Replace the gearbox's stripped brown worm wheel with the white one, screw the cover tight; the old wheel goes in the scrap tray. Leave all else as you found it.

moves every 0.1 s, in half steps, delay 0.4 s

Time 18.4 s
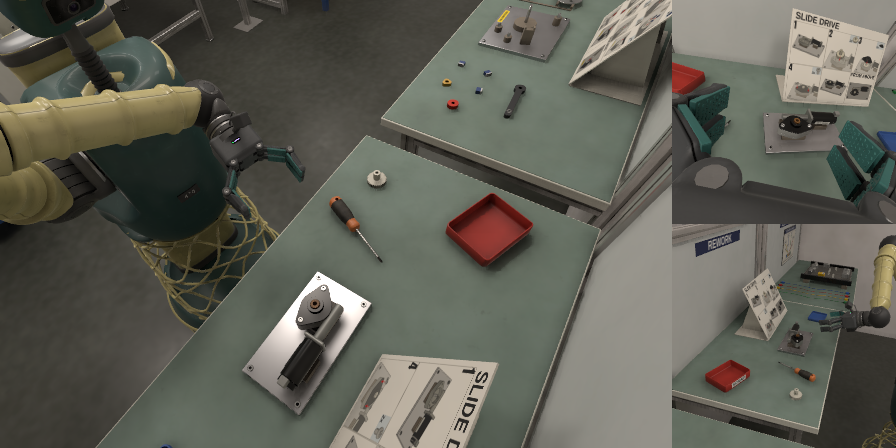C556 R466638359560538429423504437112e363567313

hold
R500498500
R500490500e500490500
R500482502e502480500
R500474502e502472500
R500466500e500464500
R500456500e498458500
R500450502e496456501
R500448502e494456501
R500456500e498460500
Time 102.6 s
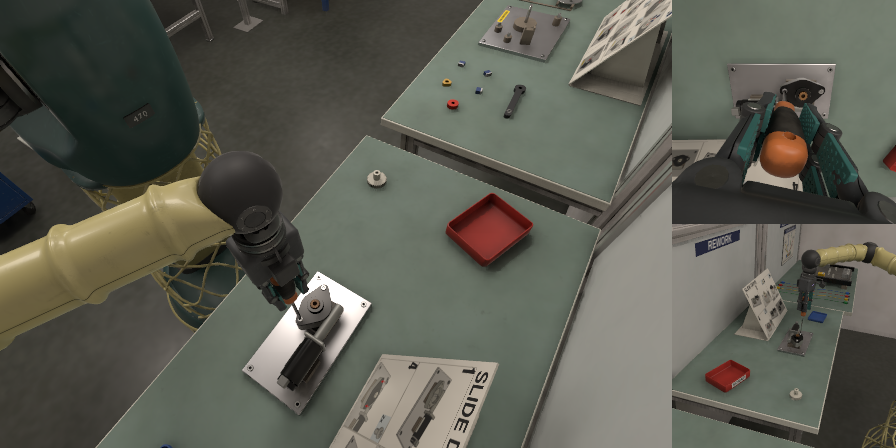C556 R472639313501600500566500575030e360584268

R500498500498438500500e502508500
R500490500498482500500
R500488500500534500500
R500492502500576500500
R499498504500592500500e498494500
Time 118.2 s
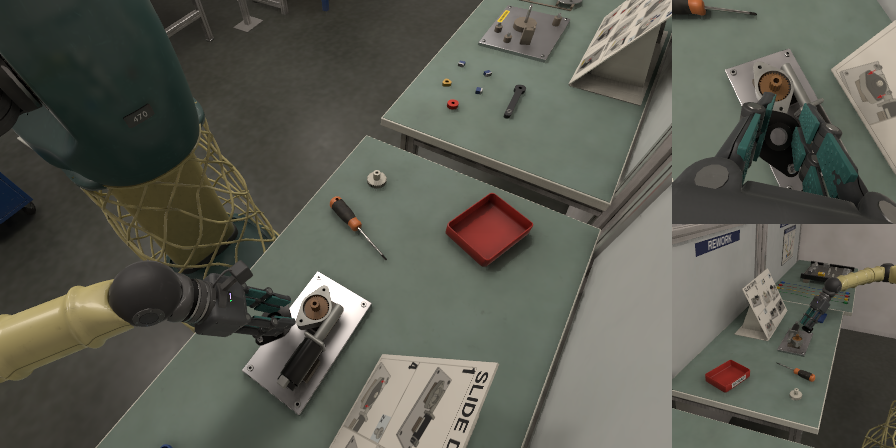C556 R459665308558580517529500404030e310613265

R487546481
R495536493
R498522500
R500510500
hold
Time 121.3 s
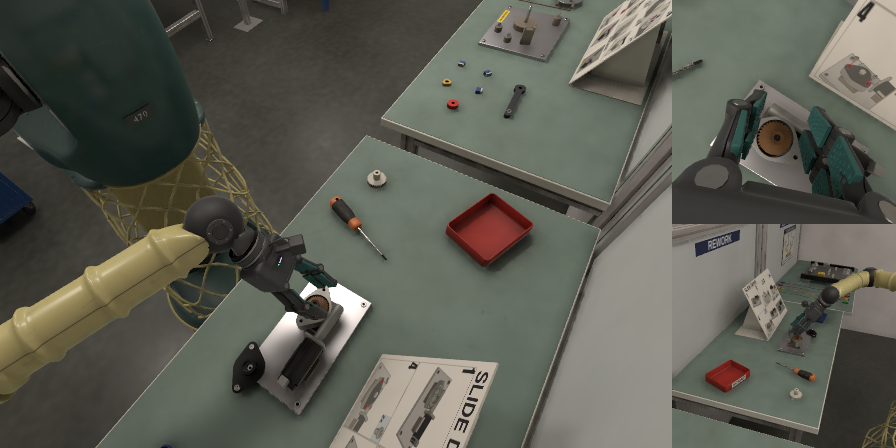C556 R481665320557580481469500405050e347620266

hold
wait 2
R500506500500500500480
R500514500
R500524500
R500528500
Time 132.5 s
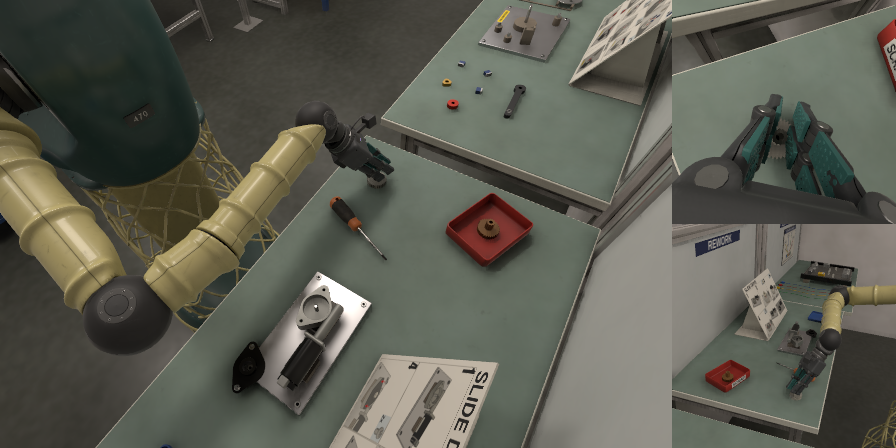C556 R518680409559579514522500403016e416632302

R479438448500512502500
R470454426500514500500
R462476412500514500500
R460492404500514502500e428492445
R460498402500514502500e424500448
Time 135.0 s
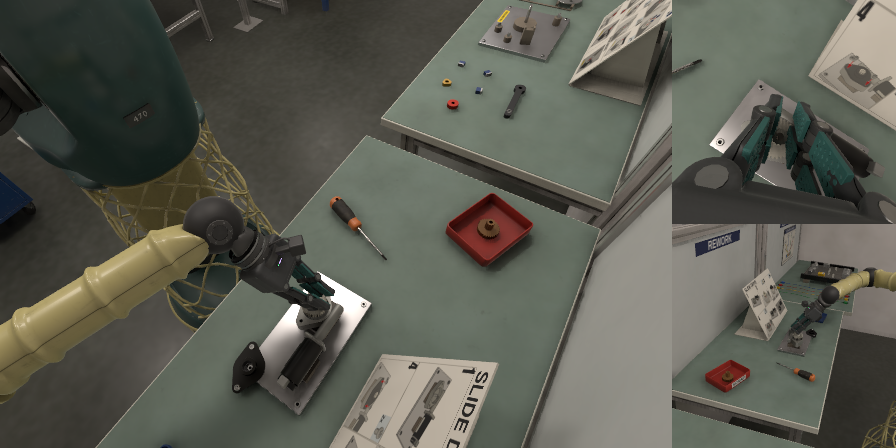C556 R481665319557580482469500405016e346620266

R500500502
R502504502
R502506502
R502508502
R500510502
R500510502
R500508500
R500510500
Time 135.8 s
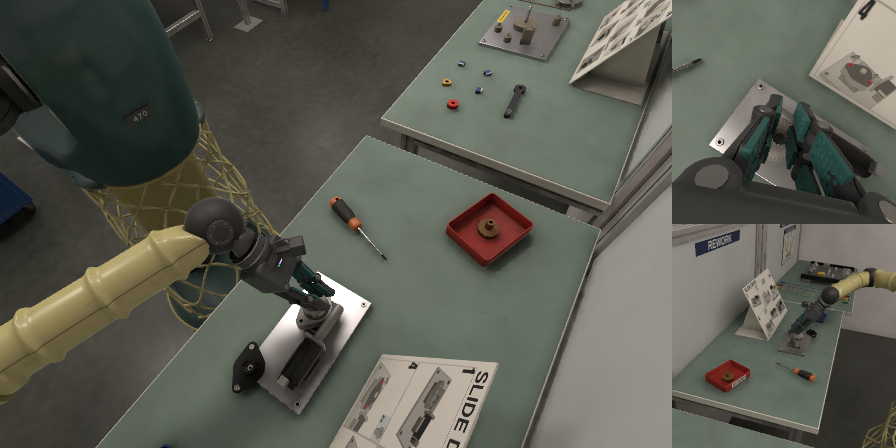C556 R481666319557580482469500405016e346620266

R500510502
R500510502
R500510502
R500508502
R500508502
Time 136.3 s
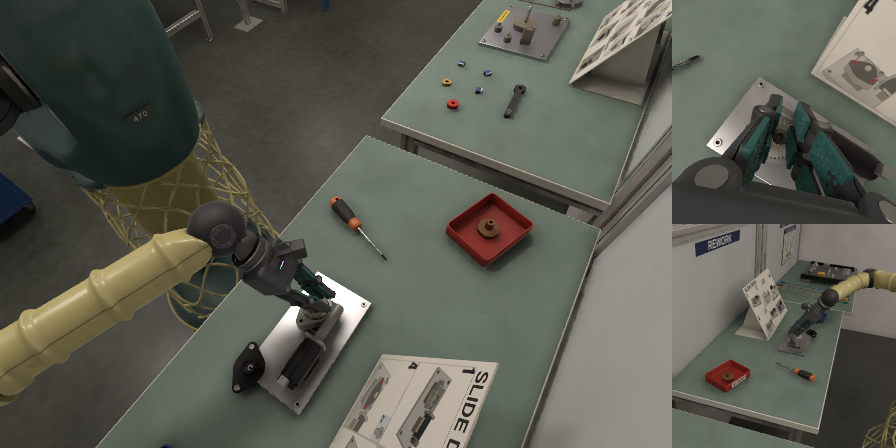C556 R481669320557580482469500405016e346621266

R500508502
R500508500
R500508500
R500500500500500500500
hold
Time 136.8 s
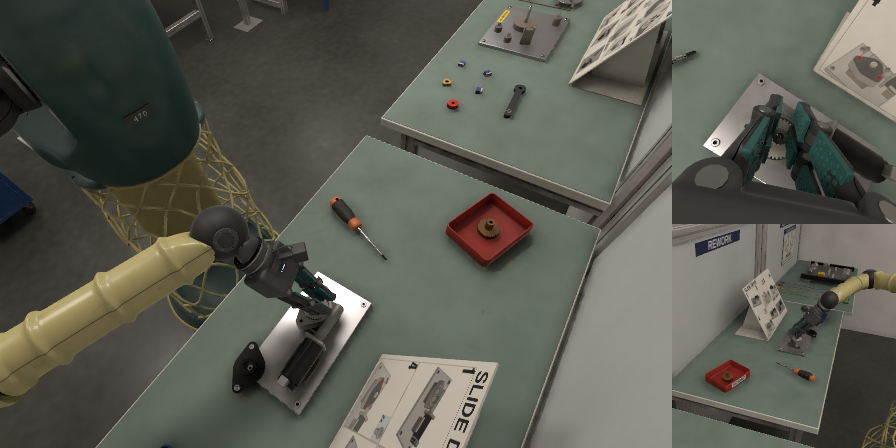C556 R481672320558580481469500405016e346623266

hold
hold
hold
hold
R500500500500500500524
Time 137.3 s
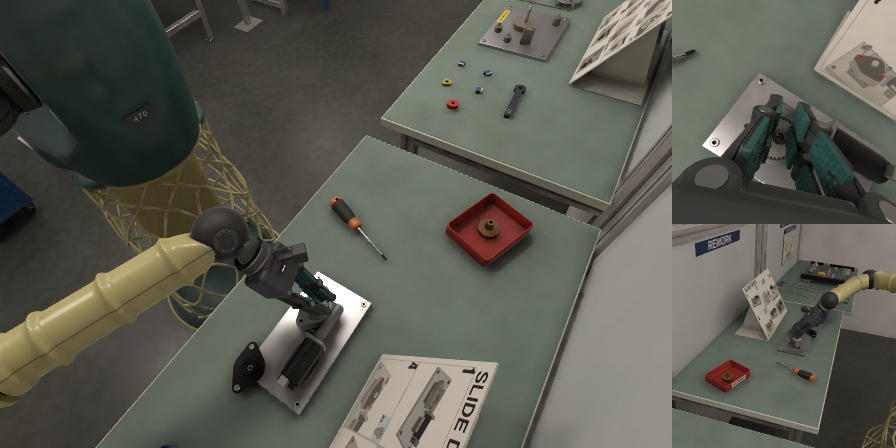C556 R481672320558579481469500405016e346623266

hold
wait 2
R500498502
R500488502
R498476500
R487466492500492502500
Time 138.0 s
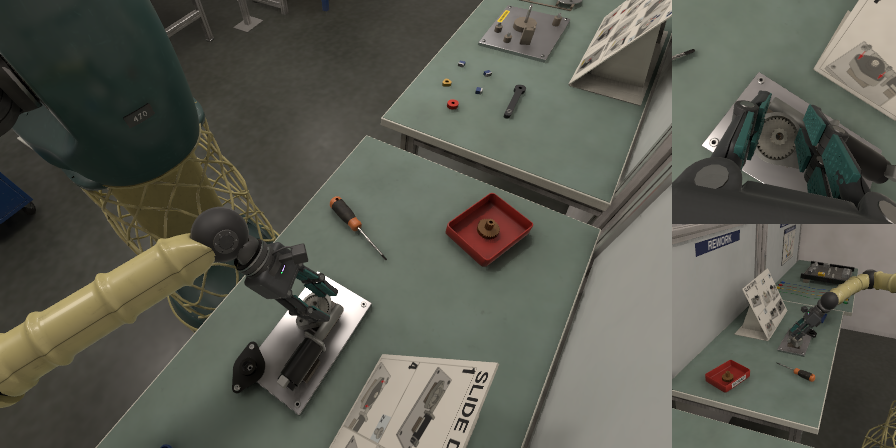C556 R481672319558580481469500405040e346623266

R473460481501482504500
R451468465501468504500e415466489
R431484452501456504518e380470491
R420500444502450502500e368474499
R420510444502448500538e377458505
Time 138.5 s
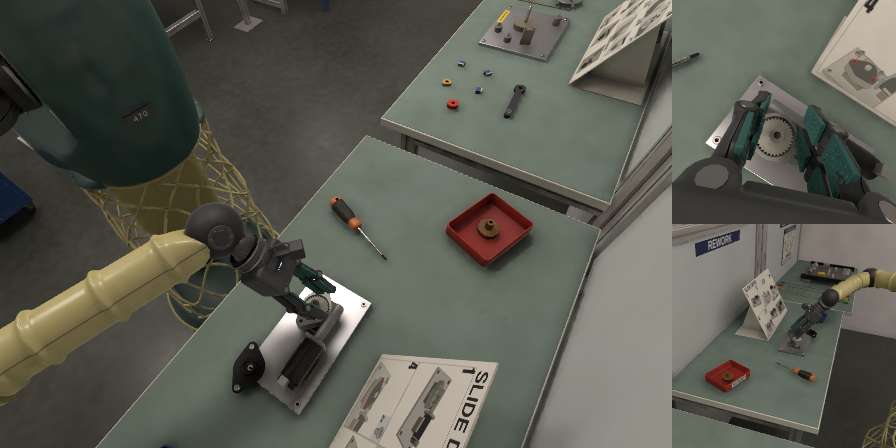C556 R479666318558580484474500404040e341617265

R426518449502450498500e395462510
R431524452502454498500
R442524458502460498500
R458520470503472496500
R476514484500484498500
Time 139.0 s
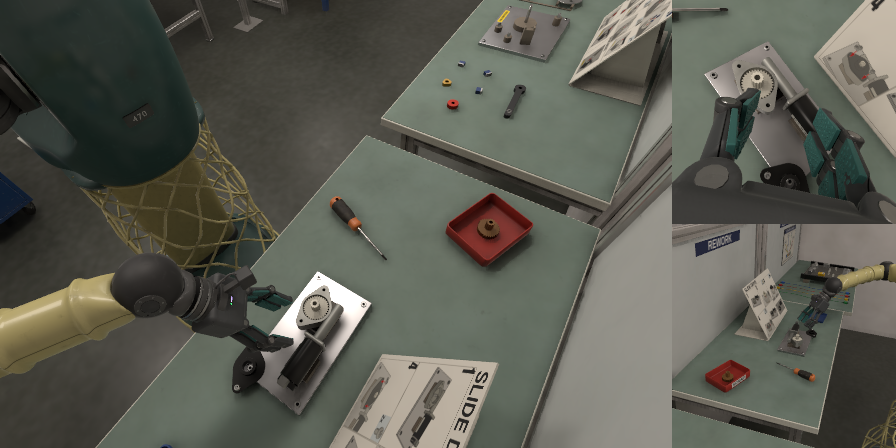C556 R460664304558581509516500401079e309608265

hold
hold
hold
hold
R500508500500500500471
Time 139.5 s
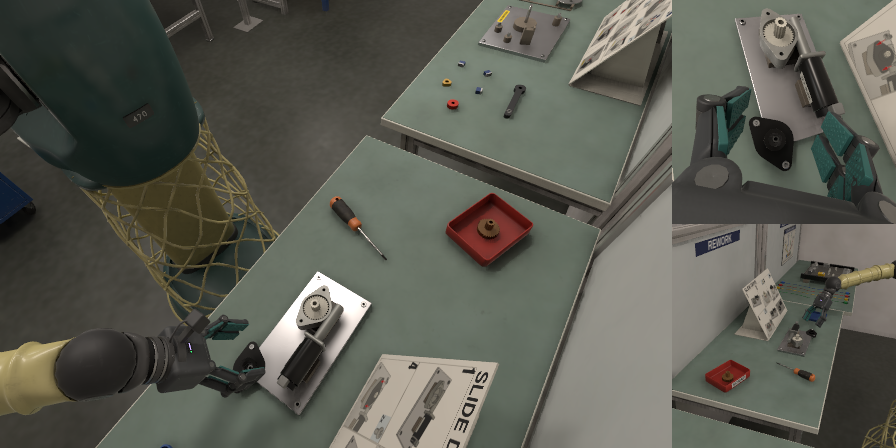C556 R448669296555579526542500409080e298608267

R500516500500500500463
R502528500
R502536498500500500472
R500538498
R500532500
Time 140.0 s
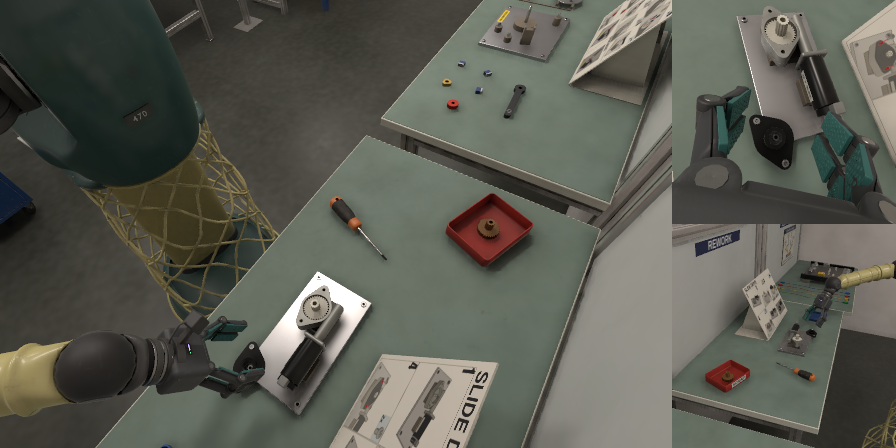C556 R448671296555580526542500409077e298609267

R500520502
R500512502
hold
hold
R502498502500500500460
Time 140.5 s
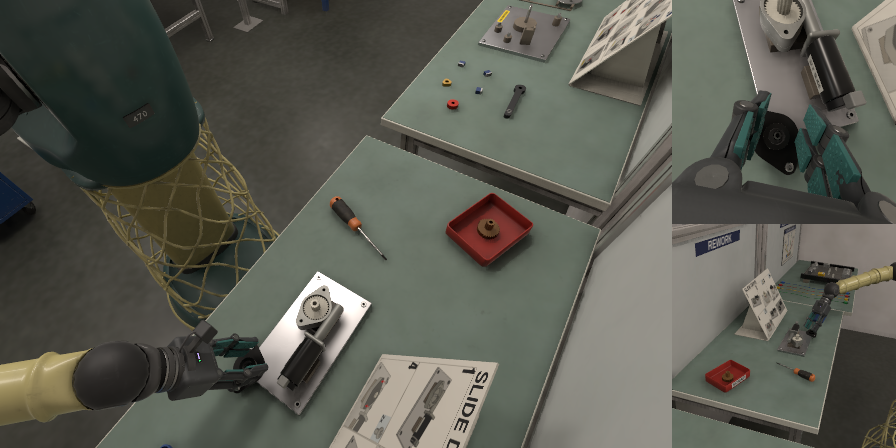C556 R448680296555580526542500409041e299612267

hold
hold
R500500500
hold
hold
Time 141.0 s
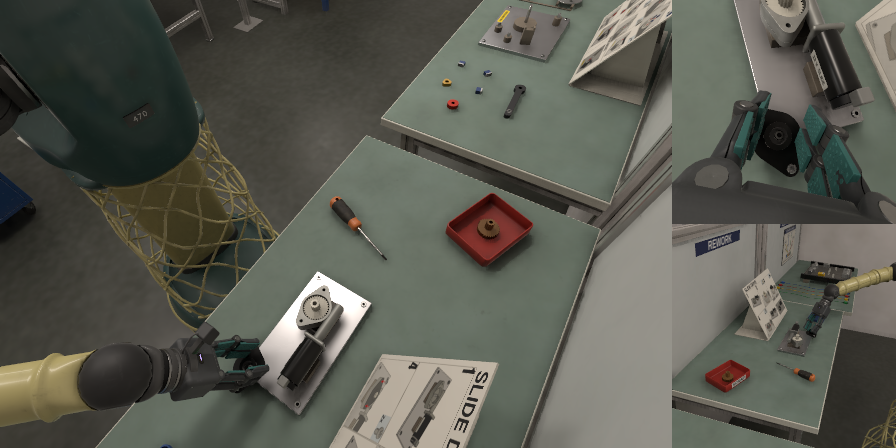C556 R448681296555580526542500409036e299612267

hold
R502494502
R502484502
R505466507500502500500e498496500
R511452516500506500500
R525446531500510502500
R539444541500514502500
